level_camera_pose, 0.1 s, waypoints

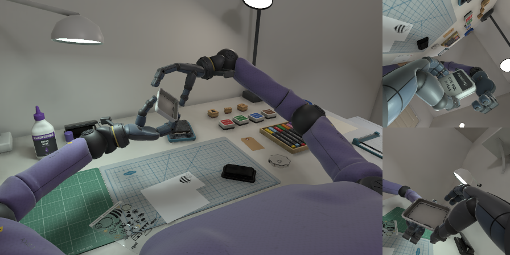R -53 289 777, -53 73 -44, -76 -64 -13, 78, tips 16 -6 106, 26 87 107, 7 87 107. L -67 320 732, 60 -75 28, -75 -65 -14, 59, tips 18 -5 106, 26 -79 106, 7 -79 106. Camera 535, 1 45 89, 100 -2 0
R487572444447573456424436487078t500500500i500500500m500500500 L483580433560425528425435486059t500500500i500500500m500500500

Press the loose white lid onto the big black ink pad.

R499567452447573457424436487083t500496499i500505500m500505500 L487582433569429514432429480044t499475497i500517499m500509500
